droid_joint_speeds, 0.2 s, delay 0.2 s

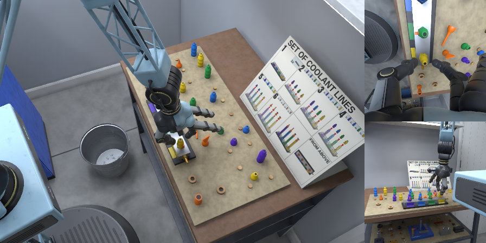R joints -16 33 -20 132 45 12 -30, 568 -17 104, 14 -3 -99, 96 -22 14, 32, tips 0 -29 176, 30 125 157, 0 27 178, -30 124 157. Torso joints 582. Base. Camera 298 -450 957, 30 47 -83, 84 -54 0

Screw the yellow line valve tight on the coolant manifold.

[0.52, -0.03, 0.45, -0.04, -0.37, 0.07, -1.18, 0.78, 0.000, 0.000, 0.000, 0.000, 0.000, 0.000, 0.000, 0.000, 0.000, 0.000, 0.000, 0.000, -0.004, 0.000, 0.000, 0.00]
